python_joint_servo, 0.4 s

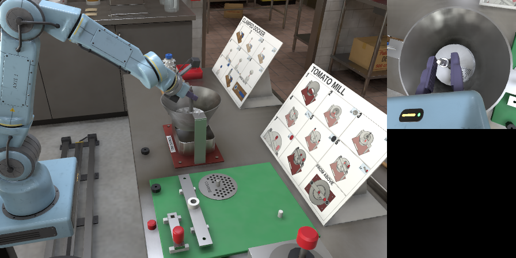R joints 3 11 2 115 65 22 88, 595 56 180, 70 31 -64, 40 -92 0, 25. Torso joints 443. Base. Camera 381 -883 660, 19 83 -53, 98 -22 0
arm.servo_j([0.044, 0.196, 0.041, 2.011, 1.143, 0.382, 1.541])
arm.gripper.move(0.025)
torso.move(0.443)
base.move(0.000, 0.000, 0.000)

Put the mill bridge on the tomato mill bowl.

arm.servo_j([0.046, 0.106, 0.002, 2.045, 1.011, 0.447, 1.629])
